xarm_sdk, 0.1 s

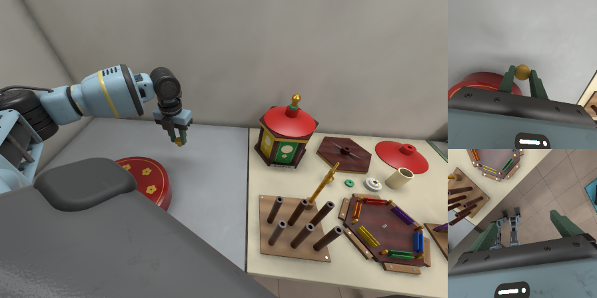R 390 -290 282, 1 1 -100, 0 -100 -1, 110. L 465 442 104, 0 0 -100, 28 -96 0, 30. Base. Head 34 46. Camera 168 45 541, 57 39 -72, 56 -83 0
right.set_servo_cartesian([389.7, -290.2, 281.9, -179.6, -0.4, 0.0])
right.set_gripper_position(850)
left.set_servo_cartesian([464.6, 441.6, 103.8, -179.8, 0.0, 16.0])
left.set_gripper_position(234)
base.move(0.0, 0.0, 0.0)
head.move(34.2, 46.1)

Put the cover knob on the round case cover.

right.set_servo_cartesian([389.2, -290.0, 281.9, -179.6, -0.4, 0.0])
left.set_servo_cartesian([426.3, 445.8, 117.5, -179.8, -0.1, 22.3])
left.set_gripper_position(0)
base.move(0.0, 0.1, 0.0)
head.move(34.1, 46.0)
